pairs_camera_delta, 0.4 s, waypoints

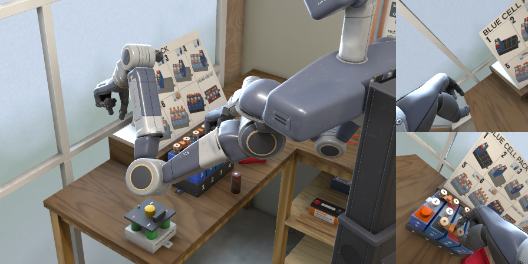R 58 25 1762, -1 85 52, -80 -32 51, 1, tips 5 36 124, 26 57 125, 7 45 70, -10 42 62, -21 41 56. L -231 -54 1542, -1 85 52, 78 34 -52, 14, tips 15 -26 125, 15 -67 125, 6 -44 74, -10 -40 66, -22 -39 59. Base. Camera 1085, 1 -85 -52

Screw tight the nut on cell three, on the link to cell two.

R: position x=-1 y=+0 z=-1 rotation rx=-0.3 ry=+0.2 rz=+0.0 grip=-1 thumb thumb_x=+11 thumb_y=+8 thumb_z=-3 index index_x=-7 index_y=-9 index_z=-4 middle middle_x=+0 middle_y=+0 middle_z=-1 ring ring_x=+0 ring_y=+0 ring_z=+0 little little_x=+0 little_y=+0 little_z=+0 | L: position x=+0 y=+0 z=+0 grip=+1 thumb thumb_x=+0 thumb_y=+0 thumb_z=+0 index index_x=+0 index_y=+0 index_z=+0 middle middle_x=+0 middle_y=+0 middle_z=+0 ring ring_x=+0 ring_y=+0 ring_z=+0 little little_x=+0 little_y=+0 little_z=-1 | base forward=+0 left=+0 turn_left=+0.0
